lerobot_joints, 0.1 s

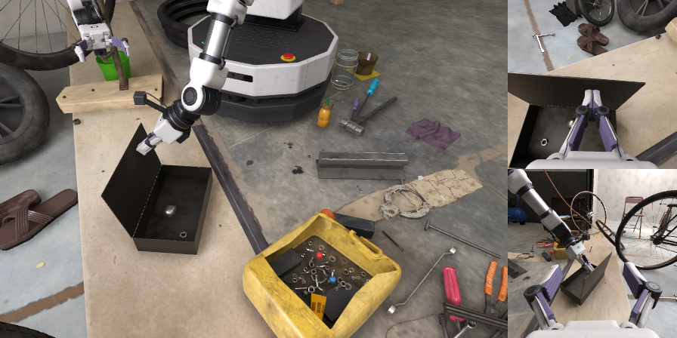R joints 121 35 118 99 -69 -9, 552 -227 354, 63 78 -7, 78 -62 7, 96. L joints 102 -19 68 93 -38 49, 670 -73 186, 24 -69 -68, -94 -34 1, 0. Torso joints 28. Camera 1151 399 713, -68 -25 -69, -36 93 2
{"right_j1.pos": 121.0, "right_j2.pos": 35.0, "right_j3.pos": 118.3, "right_j4.pos": 99.2, "right_j5.pos": -69.4, "right_j6.pos": -9.2, "right_grip.pos": 100, "left_j1.pos": 101.7, "left_j2.pos": -19.1, "left_j3.pos": 67.9, "left_j4.pos": 92.7, "left_j5.pos": -38.4, "left_j6.pos": 48.8, "left_grip.pos": 0, "t1.pos": 27.7}

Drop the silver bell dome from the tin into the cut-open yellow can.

{"right_j1.pos": 120.9, "right_j2.pos": 35.0, "right_j3.pos": 118.3, "right_j4.pos": 99.2, "right_j5.pos": -69.4, "right_j6.pos": -9.2, "right_grip.pos": 100, "left_j1.pos": 101.7, "left_j2.pos": -19.0, "left_j3.pos": 67.7, "left_j4.pos": 92.1, "left_j5.pos": -38.2, "left_j6.pos": 47.9, "left_grip.pos": 0, "t1.pos": 27.7}
